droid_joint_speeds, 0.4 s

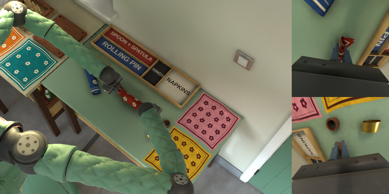R joints 86 82 -119 121 51 -53 -22, 594 -522 57, 33 -8 -94, -91 23 -34, 9. L joints 88 0 -116 93 71 -62 -3, 666 -258 55, 22 -6 -97, 94 -24 22, 11. Torso joints 734. Base. Camera -160 -813 1809, 43 19 -88, 42 -91 0

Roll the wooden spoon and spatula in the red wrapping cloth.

[-0.01, -0.05, 0.00, -0.08, 0.03, 0.03, -0.02, 0.95, 0.03, -0.04, -0.13, 0.12, -0.64, 0.01, 0.49, 0.95, -0.005, 0.000, 0.000, 0.000]
